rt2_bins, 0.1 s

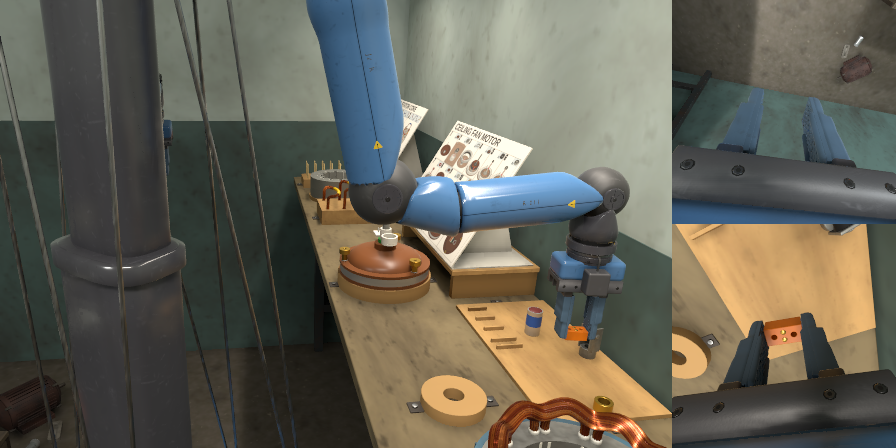R 318 -537 99, 0 0 -100, 49 -87 0, 34. L 348 458 217, 19 18 -97, -67 74 1, 40. Base. Camera -520 -591 515, 81 49 -32, 52 -85 2

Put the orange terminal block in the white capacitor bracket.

0 132 136 131 127 128 153 180 128 128 128 128 128 128 147 128 128 128
